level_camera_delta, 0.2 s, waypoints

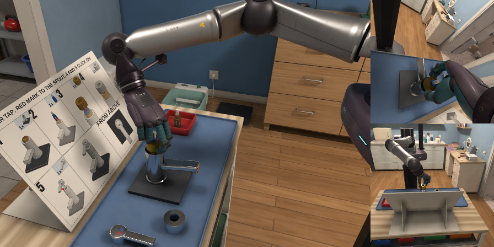R -74 476 625, -1 100 0, 62 0 -78, 45, tips 15 17 124, 24 77 125, 7 77 125, -10 41 66, -22 39 59. Base. Camera 614, 0 56 83, 100 0 0

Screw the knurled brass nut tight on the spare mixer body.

R501499498501424499499t500500500i500500500m500500500r500500500l500500500 B500500500
